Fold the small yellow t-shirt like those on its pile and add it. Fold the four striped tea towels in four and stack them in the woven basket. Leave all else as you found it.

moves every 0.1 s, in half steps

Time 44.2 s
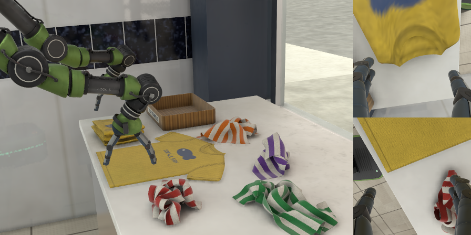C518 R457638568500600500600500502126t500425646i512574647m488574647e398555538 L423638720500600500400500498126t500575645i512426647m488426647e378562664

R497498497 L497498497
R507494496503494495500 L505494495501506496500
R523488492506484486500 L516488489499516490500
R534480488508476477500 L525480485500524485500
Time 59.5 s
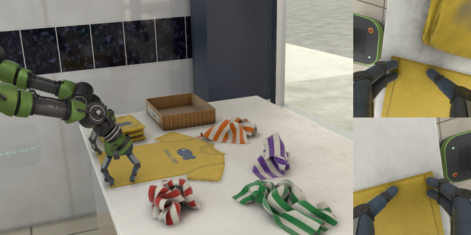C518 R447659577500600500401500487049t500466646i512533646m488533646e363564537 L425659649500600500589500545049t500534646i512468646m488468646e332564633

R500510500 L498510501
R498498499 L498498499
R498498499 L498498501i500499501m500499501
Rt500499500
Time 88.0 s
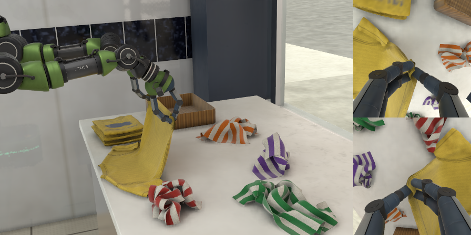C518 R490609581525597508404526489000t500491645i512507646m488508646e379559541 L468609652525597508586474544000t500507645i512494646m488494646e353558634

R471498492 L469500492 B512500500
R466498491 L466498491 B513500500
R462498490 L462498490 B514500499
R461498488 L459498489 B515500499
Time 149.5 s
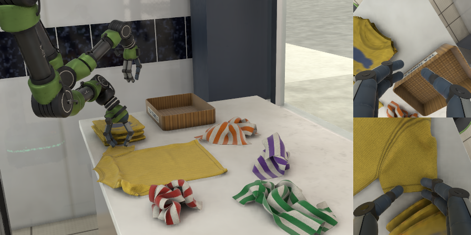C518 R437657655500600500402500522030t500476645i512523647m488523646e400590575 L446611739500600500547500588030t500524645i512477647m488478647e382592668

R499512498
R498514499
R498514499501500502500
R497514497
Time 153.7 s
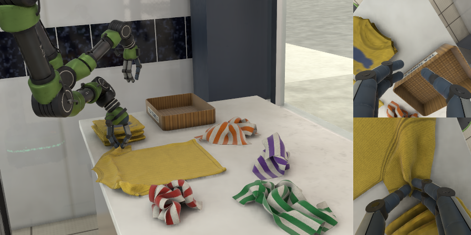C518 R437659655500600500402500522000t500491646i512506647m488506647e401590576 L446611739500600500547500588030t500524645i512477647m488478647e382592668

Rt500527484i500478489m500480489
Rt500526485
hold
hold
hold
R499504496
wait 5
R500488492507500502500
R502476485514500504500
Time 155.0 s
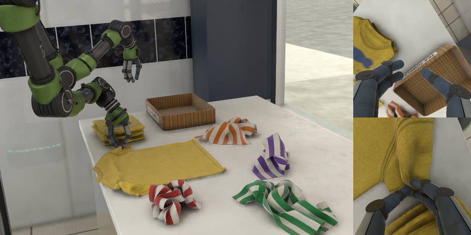C518 R437659655500600501402500522000t500492646i512505647m488505647e401590575 L446611739500600500547500588030t500524645i512477647m488478647e382592668

R505466480521500507500
R504460478525500507500
R504460476527500507500
R506464476529498508500
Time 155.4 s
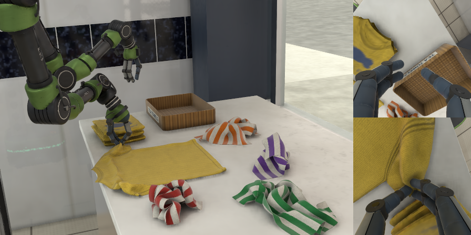C518 R437653653496599513403493522000t500492646i512505647m488505647e400593566 L446611739500600500547500588030t500524645i512477647m488478647e382592668

R507472473531496508500
R507478473531494508500
R508482471533494507500
R506484471536494509500
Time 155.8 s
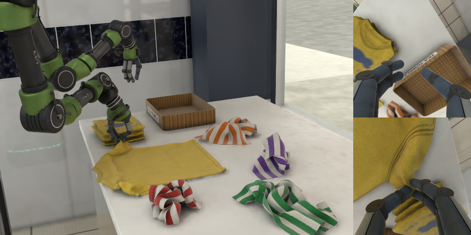C518 R438650649491595529403486517000t500492646i512505647m488505647e398596555 L446611739500600500547500588030t500524645i512477647m488478647e382592668

R506486469536494509500
R506486471536494509500
R508484471535494507500
R507484473533494507500
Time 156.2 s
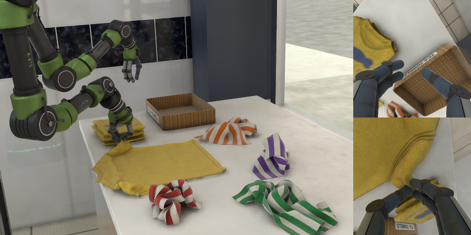C518 R440647646486588546403479511000t500492645i512505647m488505647e394597544 L446611739500600500547500588030t500524645i512477647m488478647e382592668

R504488478524496506500
hold
hold
R499498498504500499500
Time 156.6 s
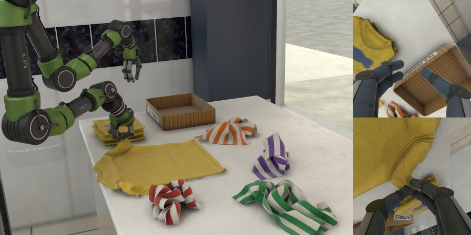C518 R440646643483582554403475507000t500492645i512505647m488505647e391597538 L446611739500600500547500588030t500524645i512477647m488478647e382592668

R499500498
hold
hold
L520506469t500498501i500502500m500501500
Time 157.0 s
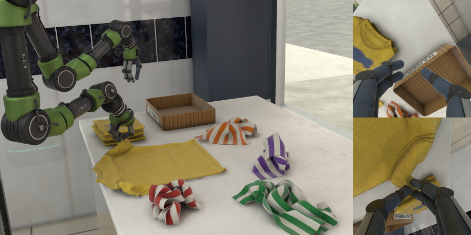C518 R440646643483582555403476506000t500492645i512505647m488505647e391597538 L446611739500600500547500588030t500524645i512477647m488478647e382592668

L544516442500502500500t500498499i500503499m500503499
L564524417500504500500t500498500i500502500m500501500
L571528407
L575528404500504500500
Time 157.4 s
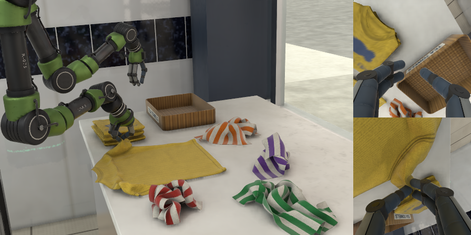C518 R440646643483582555403476506000t500492645i512505647m488505647e391597538 L454614729500600500548500588026t500522645i512479647m488479647e383592665

L575528404500504500500
L575530404500506500500
L573528405
L573530405500504500500
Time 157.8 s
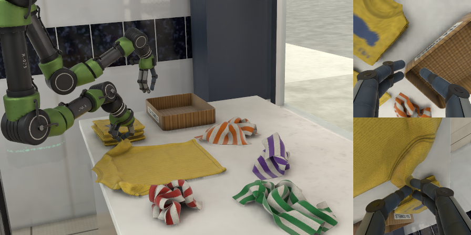C518 R440646643483582555403476506000t500492645i512505647m488505647e391597538 L466619714500600500550500586026t500522645i512479647m488479647e386592661

L575528404499504498500
L575530404499504498500
L573530405500504500500
L573528405500504500500
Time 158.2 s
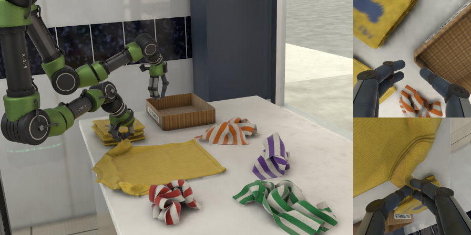C518 R440646643483582555403476506000t500492645i512505647m488505647e391597538 L478624700500600500552500585026t500522645i512479647m488479647e390591657

L573528405500504500500
L571536405
L569542408499504498500
L568550410
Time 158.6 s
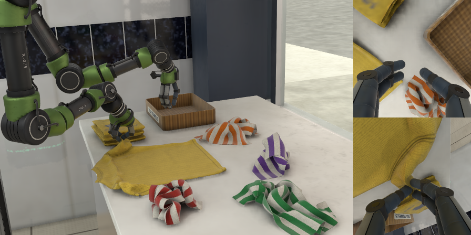C518 R440646643483582555403476506000t500492645i512505647m488505647e391597538 L489629685499600500553500584026t500522645i512479647m488479647e397589654

L566554411
L565556413500500500500
L565556413
L565558413
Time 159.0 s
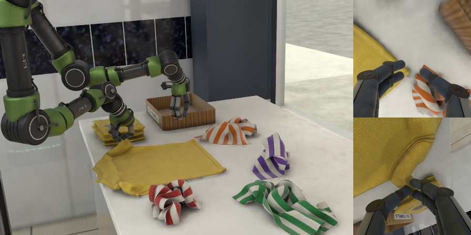C518 R440646643483582555403476506000t500492645i512505647m488505647e391597538 L500638672499600500554500584026t500522645i512479647m488479647e404586650

L561554416
L543540438
hold
hold
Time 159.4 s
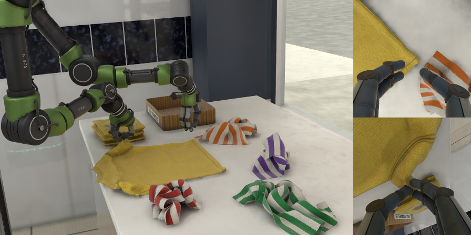C518 R440646643483582555403476506000t500492645i512505647m488505647e391597538 L508645661499600500554500584026t500522645i512479647m488479647e412581647

L501500496
hold
hold
hold
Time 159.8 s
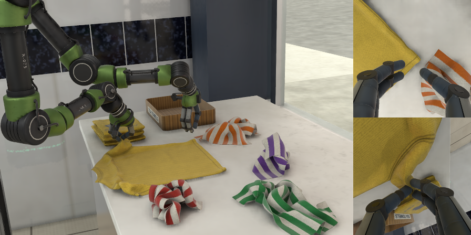C518 R440646643483582555403476506000t500492645i512505647m488505647e391597538 L508646661500600500554500584026t500522645i512479647m488479647e413581646

L496518499
L493538498499500498500
L489554497
L489556497
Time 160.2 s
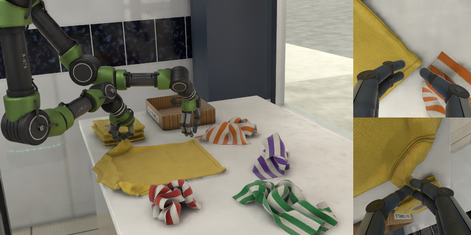C518 R440646643483582555403476506000t500492645i512505647m488505647e391597538 L507651660500600500554500584026t500522645i512479647m488479647e413581646

L491542498
hold
hold
hold
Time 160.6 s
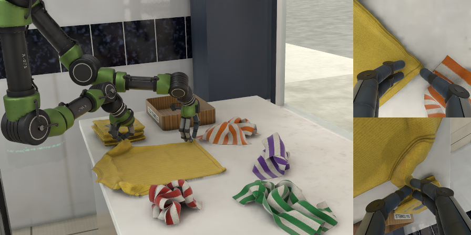C518 R440646643483582555403476506000t500492645i512505647m488505647e391597538 L507655660500600500554500584026t500522645i512479647m488479647e413581646

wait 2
L498500499
L499504498
L498508499
L500510500
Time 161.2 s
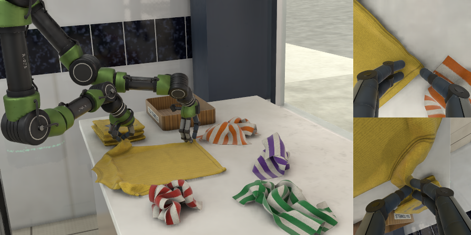C518 R440646643483582555403476506000t500492645i512505647m488505647e391597538 L507656660500600500554500584026t500522645i512479647m488479647e413581646

L498512501
L498512501
L498512499
L498514499
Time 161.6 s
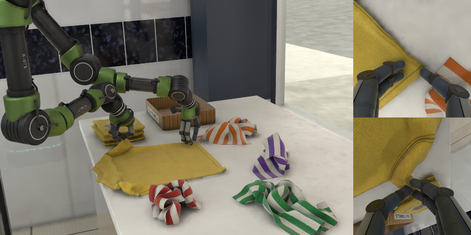C518 R440646643483582555403476506000t500492645i512505647m488505647e391597538 L507658660500600500554500584026t500522645i512479647m488479647e413580646

L498514499
L498514499
L496498499i500499500
hold
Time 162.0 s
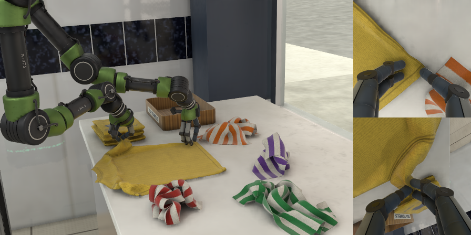C518 R440646643483582555403476506000t500492645i512505647m488505647e391597538 L507659660501600500554500584025t500522645i512480646m488479646e414580646

L496498501
hold
Lt500500501i500499500
hold
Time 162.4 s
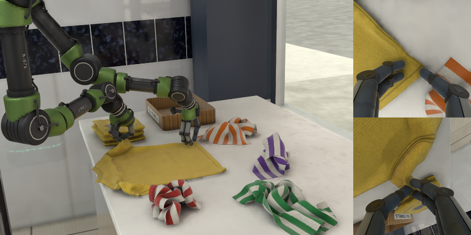C518 R440646643483582555403476506000t500492645i512505647m488505647e391597538 L507659660500600500554500584026t500522646i512479646m488479647e414580646

hold
L498502499t500501500
hold
L498504499
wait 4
Lt500495500i500504500m500505500
L497502497
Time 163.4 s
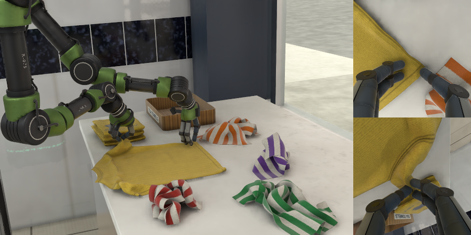C518 R440646643483582555403476506000t500492645i512505647m488505647e391597538 L507659660501600500554500584025t500522645i512480646m488480647e414580646

L495504495t500495500m500505500
L494504493t500495500i500504500m500505500
L492502494t500495500i500504500m500505500
L492504492
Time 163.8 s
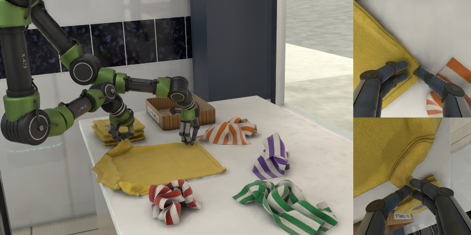C518 R440646643483582555403476506000t500492645i512505647m488505647e391597538 L507659660501600500554500584012t500515645i512485646m488486646e413581646

L492504492t500496500i500504500m500505500
L492502492t500496500i500504500m500504500
L492502492t500496501m500504501
L492504492t500496501i500503501m500504501
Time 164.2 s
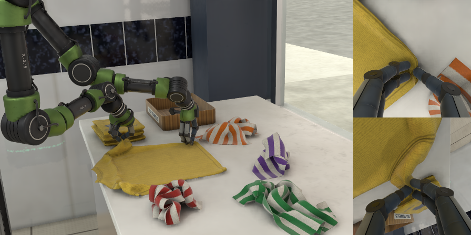C518 R440646643483582555403476506000t500492645i512505647m488505647e391597538 L506659658501600500554500584003t500510645i512489646m488491646e412581646

Lt500496500i500503500m500505500
L495504495t500495500i500504501m500506500
Lt500495500i500505500m500506500
Lt500499500m500506500
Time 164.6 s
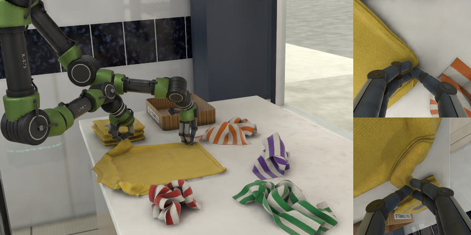C518 R440646643483582555403476506000t500492645i512505647m488505647e391597538 L505659658501600500554500584000t500507646i512492647m488494648e412582645

Li500506500m500502499
Li500506500
Lt500495498i500502499m500505498
Lt500486494i500508495m500512495
Lt500478488i500515491m500519491
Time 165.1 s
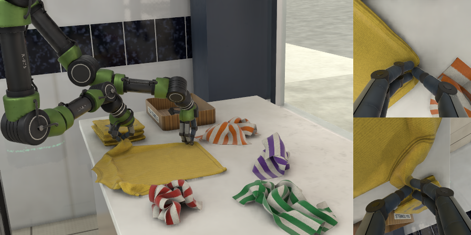C518 R440646643483582555403476506000t500492645i512505647m488505647e391597538 L505659658501600500554500584000t500508646i512495647m488495648e412581645

Lt500474484i500519489m500522488
L496504499t500475485
Li500518490
Lm500521489
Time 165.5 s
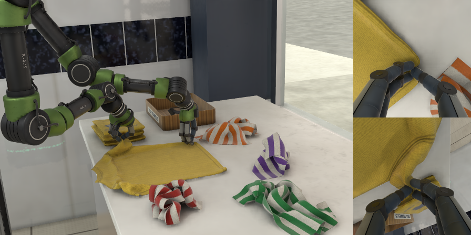C518 R440646643483582555403476506000t500492645i512505647m488505647e391597538 L505659658501600500554500584000t500506645i512495646m488496647e412582645

hold
hold
hold
hold
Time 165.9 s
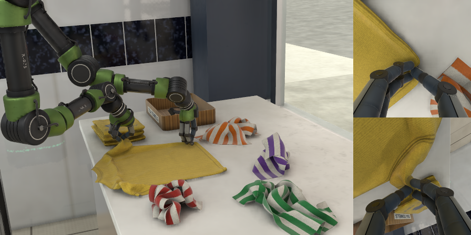C518 R440646643483582555403476506000t500492645i512505647m488505647e391597538 L505659658501600500554500584000t500506645i512495646m488496647e412582645

hold
hold
hold
hold
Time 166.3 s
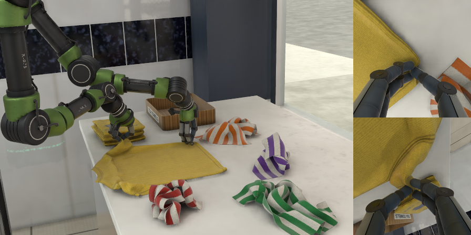C518 R440646643483582555403476506000t500492645i512505647m488505647e391597538 L505659658501600500554500584000t500506645i512495646m488496647e412582645

R500488494 L497496497502500499500
R503476487 L498486492501500498500
R503468481 L499480490503500495500
R502464479 L501474489503500495500
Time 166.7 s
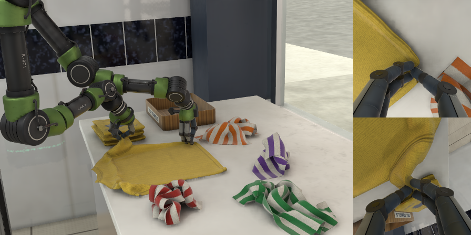C518 R441643642483582555403476507000t500492645i512505647m488505647e390597537 L505658657501600500554499584000t500506645i512495646m488496647e411582645

R502466477500498500500 L501472487503500495500
R503466474 L503472487503502495500
R506472469502498499500 L503478482503502495500
R509478464504498499500 L504482478502502493500
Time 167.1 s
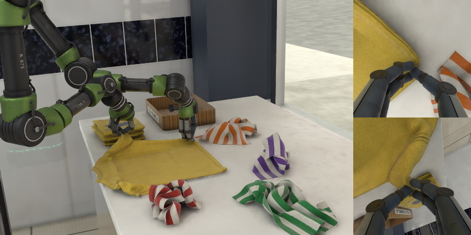C518 R442638638483582555403476506000t500492645i512505647m488505647e389597535 L506654655504600502554496584000t500505645i512495646m488496647e409583644

R510482462504496499500 L504486476
R509484460503496497500 L505488474501504496500
R510484462503496497500 L505488474501504496500
R509486460503496497500 L505488474503504495500
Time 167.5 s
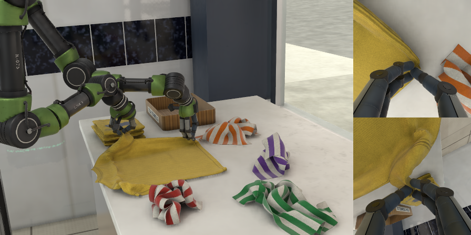C518 R443636632483581556403477503000t500492645i512505647m488505647e386596531 L507652651507600503556494583000t500505645i512495646m488496647e408584643

R508488462504496499500 L505488474
R509492460504496499500 L504490476501502496500
R510500462504498499500 L504494478501502496500
R510508462504498499500 L503498482
